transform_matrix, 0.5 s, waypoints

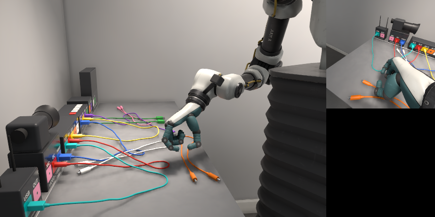R 304 -255 837, 19 43 -88, 92 -39 1, 11, tips 18 28 106, 17 66 108, 6 43 74, -10 40 66, -21 39 60. Base. Camera 730 225 1132, -58 -77 -26, -80 60 0
matrix: 0.342 0.921 0.186 0.304 0.816 -0.389 0.428 -0.255 0.466 0.005 -0.885 0.837; gripper: 0.011; thumb: 0.018 0.028 0.106; index: 0.017 0.066 0.108; middle: 0.006 0.043 0.074; ring: -0.010 0.040 0.066; little: -0.021 0.039 0.060
base: 0.000 0.000 0.000

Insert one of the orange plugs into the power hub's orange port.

matrix: 0.335 0.925 0.179 0.299 0.817 -0.380 0.434 -0.242 0.470 0.001 -0.883 0.816; index: 0.017 0.067 0.108; little: -0.021 0.040 0.059
